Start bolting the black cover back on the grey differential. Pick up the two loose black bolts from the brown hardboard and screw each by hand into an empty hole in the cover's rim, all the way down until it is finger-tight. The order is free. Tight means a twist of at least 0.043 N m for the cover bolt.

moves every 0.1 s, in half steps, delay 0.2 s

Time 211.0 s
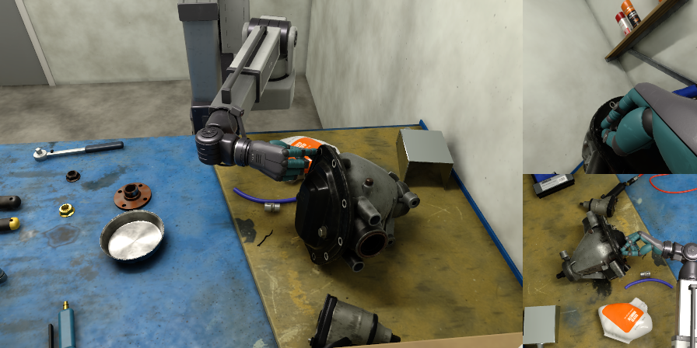C544 R528643418595518525530466411000t513542620i519552620m506539587r492532579l482533570e478647453

Rt502494501i497508502
Rt502491502i498511503
Rt502490502i498512503
Rt499492502i500507502
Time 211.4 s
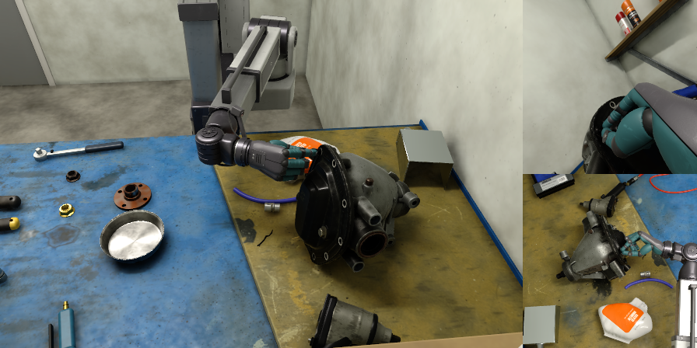C544 R528643418595518525530466411000t514540620i516557621m506538587r492532579l482533570e478647453

Rt494497501i505502501
Rt490502500i510498500
Rt489506500i511495499
Rt493507500i506493499
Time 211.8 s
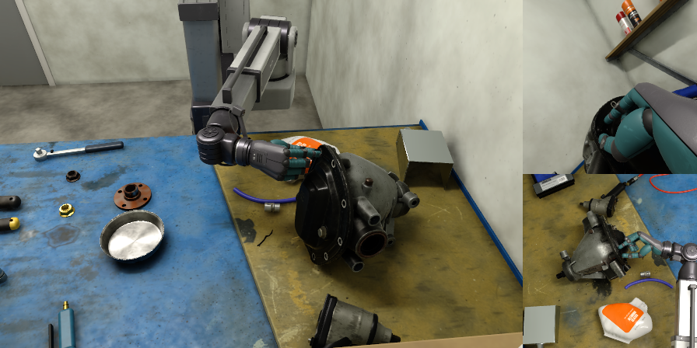C544 R528643418595518525530466411003t509533622i521563623m506538587r492532579l482533570e479647453

Rt501509499i500492498
Rt508512498i495489497
Rt511514497i494488496
Rt510509498i496493498
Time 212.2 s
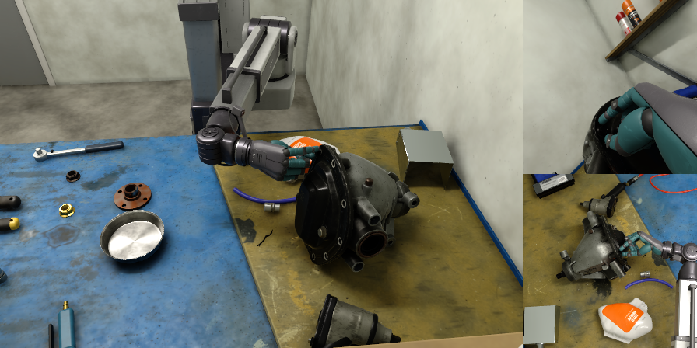C544 R528643418595518525530466411000t505539622i525554621m506539588r492532579l482533570e479647453

Rt509508497
Rt509509497i499498499
Rt509509496i498497499
Rt509510496
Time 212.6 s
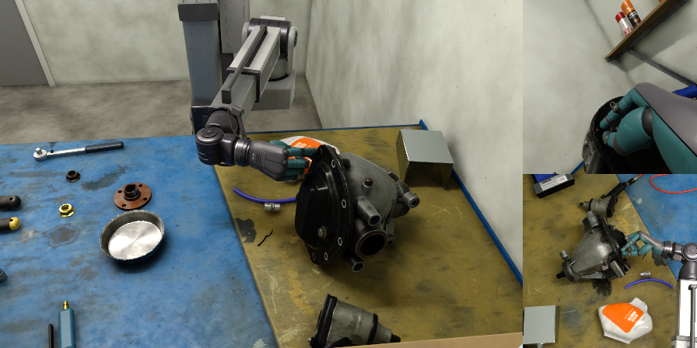C544 R528643418595518525530466411000t509539622i522551620m506539588r492532579l482533570e478647453

R504498504t509510495i497496498
hold
R506498503
hold
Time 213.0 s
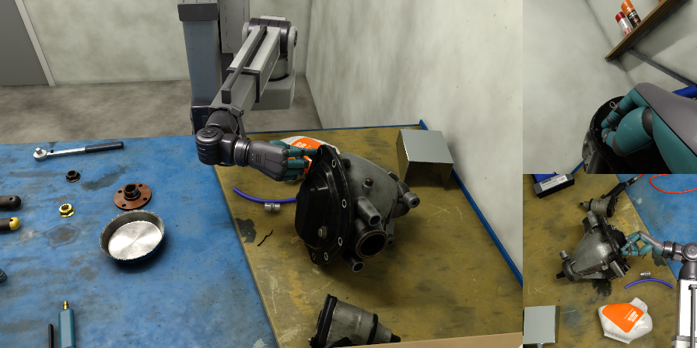C544 R528643418595518525530466411000t513542620i518553620m506538587r492532579l482533570e478647453

Rt502493501i498509502
Rt502490502i497512503
Rt501490502i498512503
Rt496493501i503506501
Rt491500500i508499500
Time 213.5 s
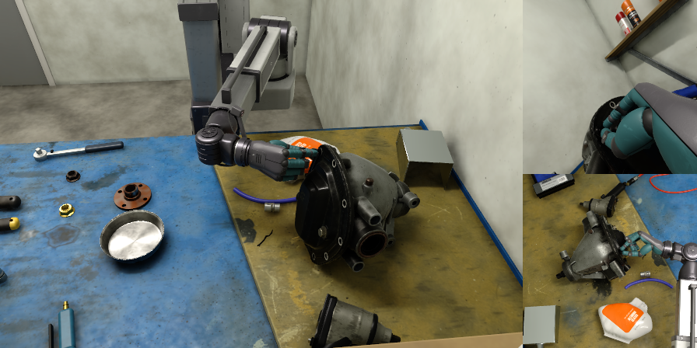C544 R528643418595518525530466411000t514536621i516561622m506538587r492532579l482533570e479647453

Rt489505500i511495499
Rt491507500i508494499
Rt498508500i502493499
Rt506510499i497490498
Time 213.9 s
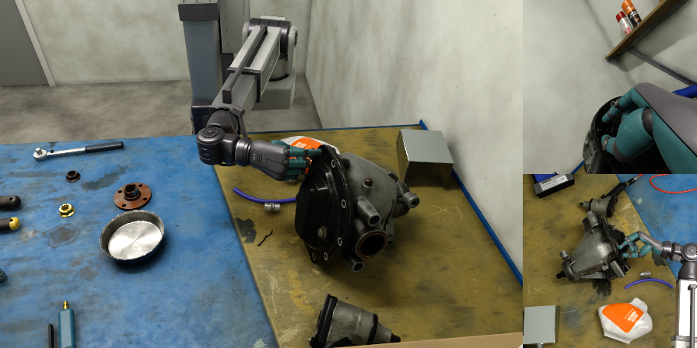C544 R528643418595518525530466411000t505535622i526561622m506538587r492532579l482533570e479647453

Rt510513497i494488496
Rt512510498i496492497
Ri497494498
Rt509509497
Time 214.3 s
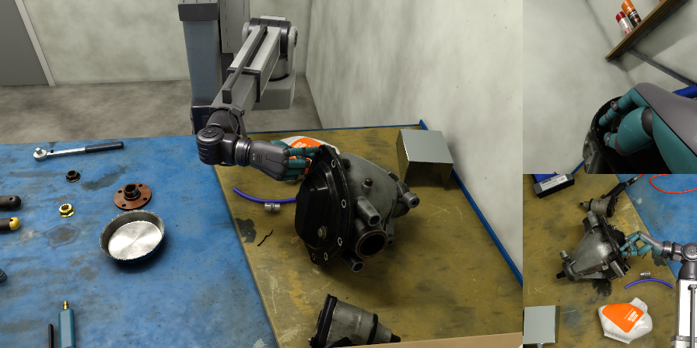C544 R528643418595518525530466411000t507539622i524553621m506539588r492532579l482533570e479647453

Rt508509496i498497499
Rt508510495i497496498
Rt508510495
Rt508510495i497495498
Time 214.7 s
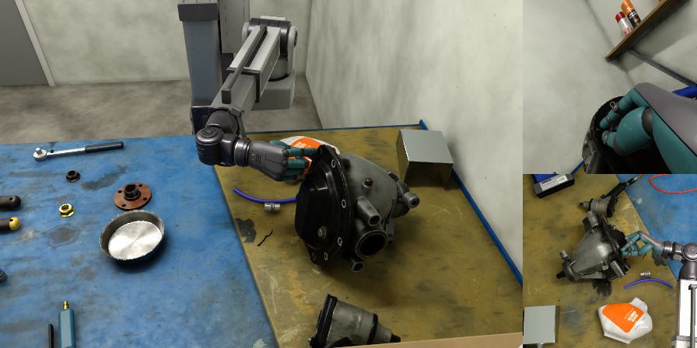C544 R528643418595518525530466411000t510539622i522551620m506539587r492532579l482533570e478647453

hold
hold
Rt502494502i498509502
Rt502491502i498512503
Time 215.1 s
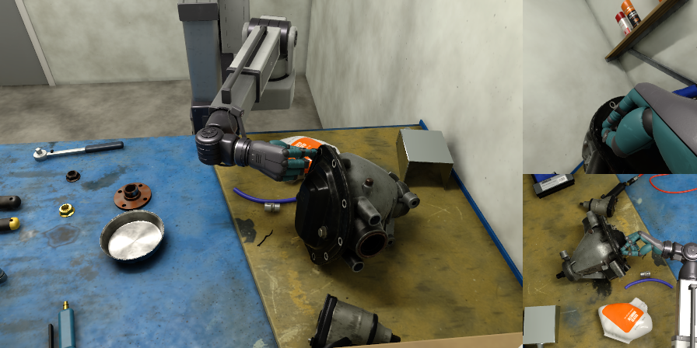C544 R528643418595518525530466411000t513542620i517552620m506538587r492532579l482533570e478647453

Rt502490502i498512503
Rt498493501i501507501
Rt494498501i507501501
Rt489503500i510497500
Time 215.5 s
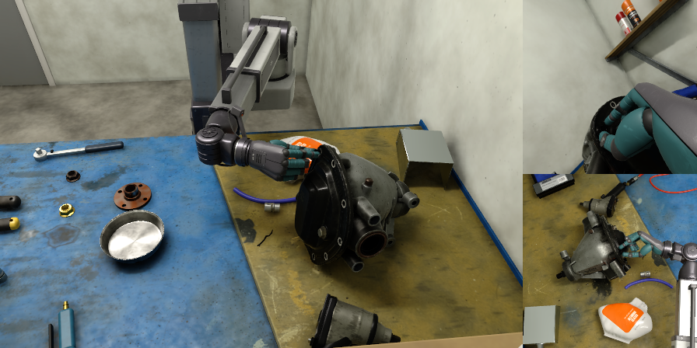C544 R528643418595518525530466411003t514533622i516564623m506538587r492532579l482533570e479647453

Rt489506500i510494499
Rt495507500i505493499
Rt503510499i499491498
Rt510513497i495488496
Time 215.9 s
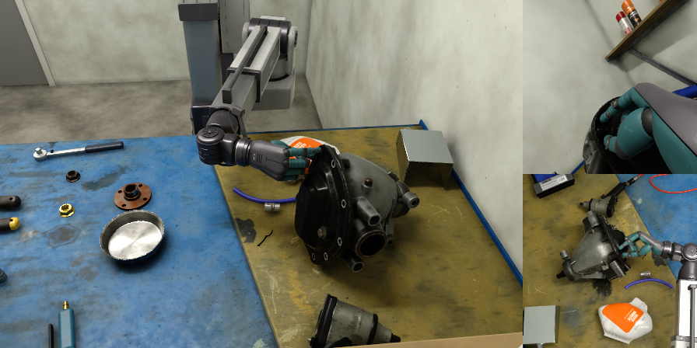C544 R528643418595518525530466411000t502536622i527559622m506538587r492532579l482533570e479647453

Rt511514496i495488496
Rt510509498i496493498
hold
Rt510509497i497495498
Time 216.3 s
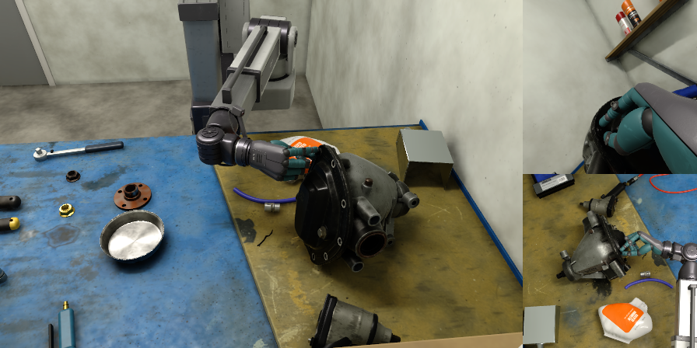C544 R528643418595518525530466411000t507539622i524553621m506539588r492532579l482533570e479647453

Rt509510496i498497499
Rt509510495i497496498
hold
Rt507510495i497495498
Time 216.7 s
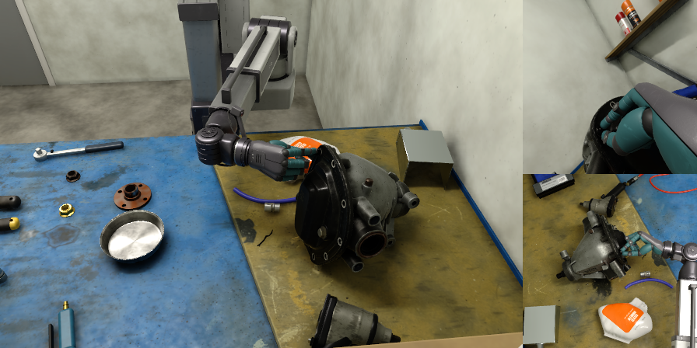C544 R528643418595518525530466411000t512540622i521552620m506538587r492532579l482533570e478647453

Rt505508496i499494498
hold
Rt501492502i498510502
Rt501489502i498512503
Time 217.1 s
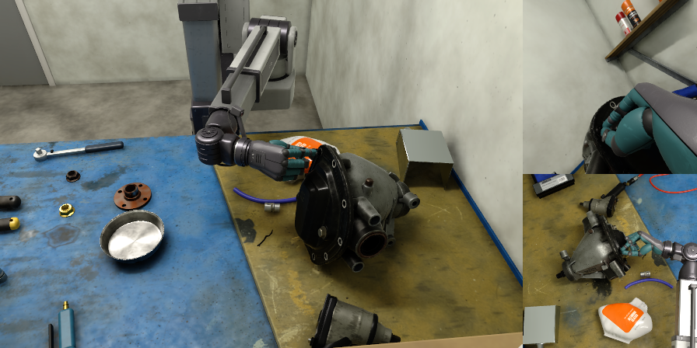C544 R528643418595518525530466411000t514542620i517552620m506538587r492532579l482533570e478647453

Rt500490502i499511502
Rt494494501i504505501
Rt490501500i509499500
Rt488505500i511495499
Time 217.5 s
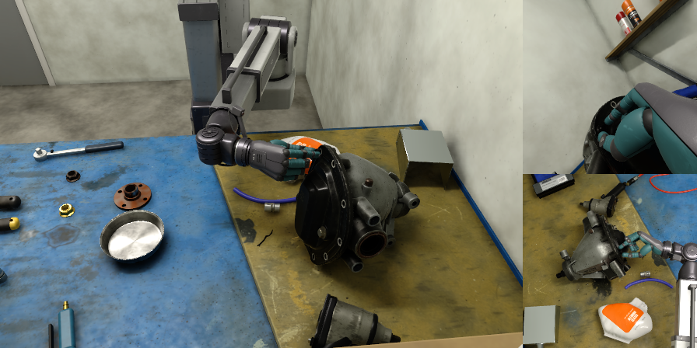C544 R528643418595518525530466411003t514533622i517564622m506538587r492532579l482533570e479647453

R501498501t492507500i507494499
Rt500508500i501492499
Rt508511498i496489497
Rt511514497i494488496
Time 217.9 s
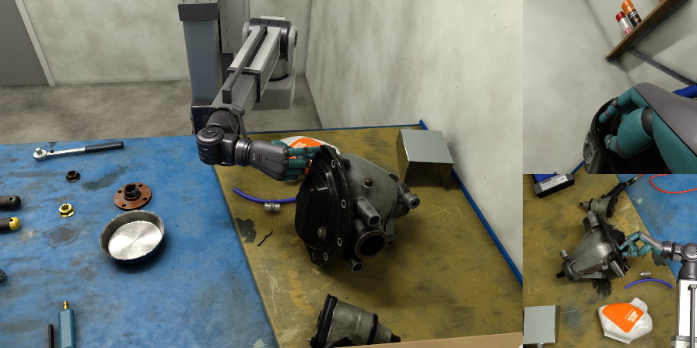C544 R528643418595518525530466411000t503537622i527558622m506538588r492532579l482533570e479647453

Rt511509498i496492498
R503500503i497495498
Rt509509497
Rt509509496i498497499
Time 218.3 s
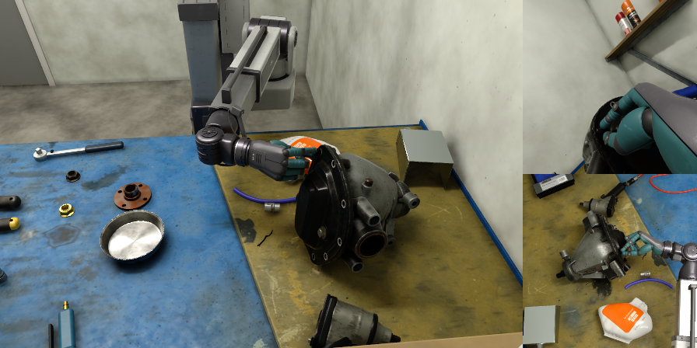C544 R528643418595518525530466411000t508539622i522550620m506539588r492532579l482533570e479647453

Rt509510495i498497498
Ri497496498
Rt508509496
Ri498495498
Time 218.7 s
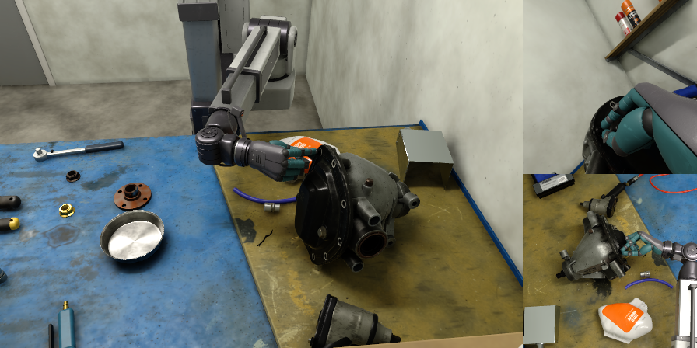C544 R528643418595518525530466411000t513542620i520552620m506539587r492532579l482533570e478647453

hold
Rt502493501i498509502
Rt502490502i498512503
Rt502489502i498512503
R504498504t497492502i502506502
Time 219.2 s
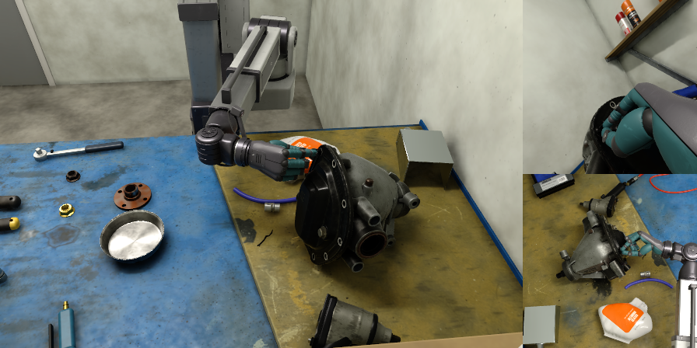C544 R528643418595518525530466411000t514540620i516558621m506538587r492532579l482533570e478647453

Rt492499500i508500500
Rt488504500i511496499
Rt490506500i510494499
Rt496508500i503493499
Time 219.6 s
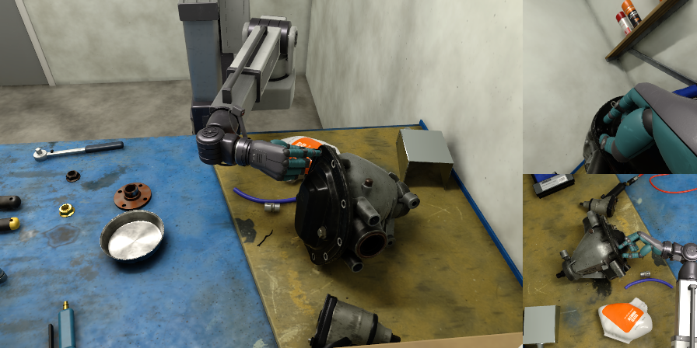C544 R528643418595518525530466411002t507533622i523562622m506538587r492532579l482533570e479647453

Rt504510499i497490498
Rt510513497i494488496
Rt512510498i495492497
Ri497495498
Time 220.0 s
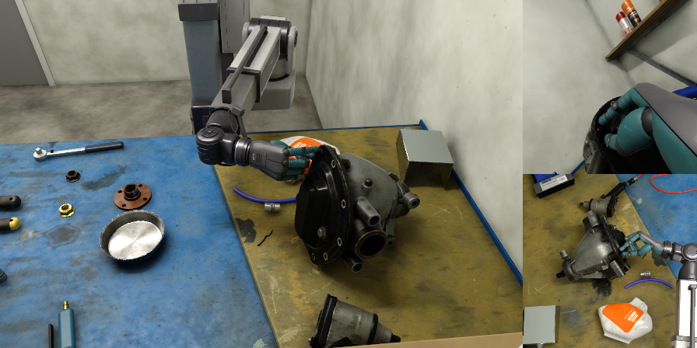C544 R528643418595518525530466411000t506539622i524553621m506539588r492532579l482533570e479647453

hold
Rt508509497i498496499
Rt508510496
Rt508510495i497495498
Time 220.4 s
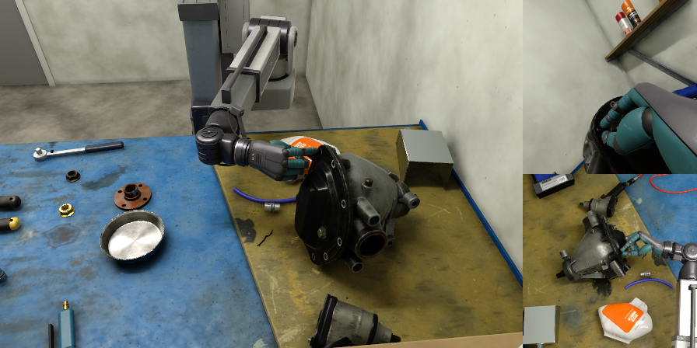C544 R528643418595518525530466411000t510539623i522552620m506539588r492532579l482533570e478647453

hold
Rt507510495i498494498
Ri499494498
Rt500494501i497507501
